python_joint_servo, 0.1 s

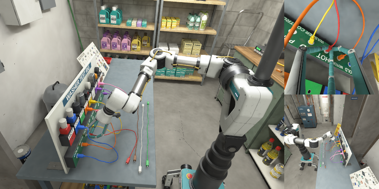R joints 95 14 -109 93 57 -62 -11, 723 89 80, 50 12 -86, -22 97 0, 4, tips 0 -19 196, 2 2 199, -4 1 200. Torso joints 298. Base. Camera 395 642 783, 10 -81 -57, -99 -16 6
arm.servo_j([1.650, 0.248, -1.905, 1.627, 0.991, -1.075, -0.183])
arm.gripper.move(0.004)
arm.move_thumb(0.000, -0.019, 0.196)
arm.move_index(0.002, 0.002, 0.199)
arm.move_middle(-0.004, 0.001, 0.200)
torso.move(0.298)
base.move(0.000, 0.000, 0.000)

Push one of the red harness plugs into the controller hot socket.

arm.servo_j([1.640, 0.216, -1.899, 1.535, 1.020, -1.045, -0.244])
arm.gripper.move(0.073)
arm.move_thumb(0.000, 0.019, 0.181)
arm.move_index(-0.047, -0.027, 0.161)
arm.move_middle(0.048, -0.028, 0.161)
